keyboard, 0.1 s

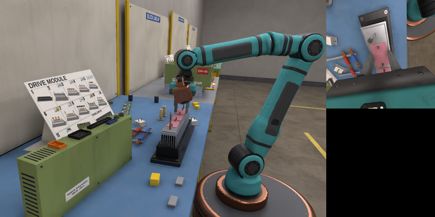R 95 306 1025, 0 100 0, 97 0 -25, 39. Camera 433, 1 28 96, 100 -4 0

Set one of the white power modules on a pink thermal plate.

> z14
